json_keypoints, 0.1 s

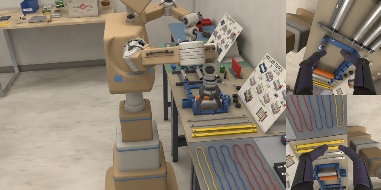R 342 -327 186, 0 0 -100, -98 18 0, 27, tips 0 -22 146, 0 21 147. L 386 262 140, 0 -12 -99, 87 49 -6, 37, tips 0 27 146, 0 -27 146. Base. Camera -5 -1510 995, 3 86 -50, 100 -7 -5
{"right": {"points": [341.9, -327.4, 305.8, 365.2, -331.5, 185.9, 318.9, -322.9, 185.8], "thumb": [0.0, -22.2, 145.8], "index": [0.0, 21.5, 146.7]}, "left": {"points": [386.3, 276.4, 259.3, 410.9, 276.0, 138.4, 360.9, 248.1, 141.9], "thumb": [0.0, 27.2, 146.2], "index": [0.0, -26.8, 146.4]}, "base": [0.0, 0.0, 0.000]}

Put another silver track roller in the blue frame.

{"right": {"points": [341.8, -327.3, 305.4, 365.1, -331.5, 185.4, 318.6, -322.9, 185.3], "thumb": [0.0, -22.5, 146.2]}, "left": {"points": [375.4, 325.7, 259.7, 402.6, 326.3, 139.3, 347.2, 311.6, 140.4], "thumb": [0.0, 26.8, 146.2], "index": [0.0, -26.9, 146.4]}, "base": [0.2, 0.0, 0.000]}
